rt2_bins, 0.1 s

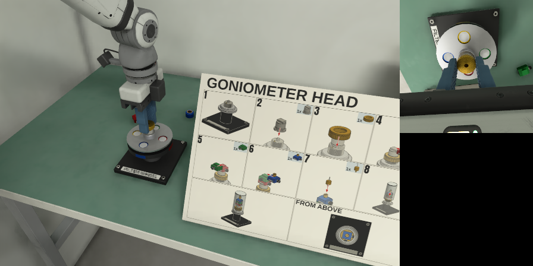R 542 -141 113, 0 0 -100, 100 -5 0, 29. Base. Camera 54 -404 527, 75 21 -63, 27 -96 0

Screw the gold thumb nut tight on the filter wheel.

0 128 128 128 128 129 83 255 128 128 128
